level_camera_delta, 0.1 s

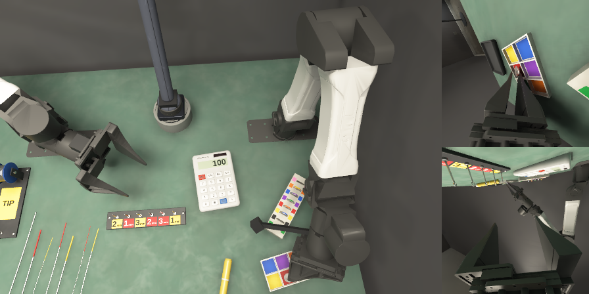R -203 589 174, 90 18 -39, 39 6 92, 75. L 142 679 -20, -6 72 -70, 42 65 64, 13. Camera 701, -2 92 38, 100 2 0

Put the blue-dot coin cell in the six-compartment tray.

L500500501500500500500
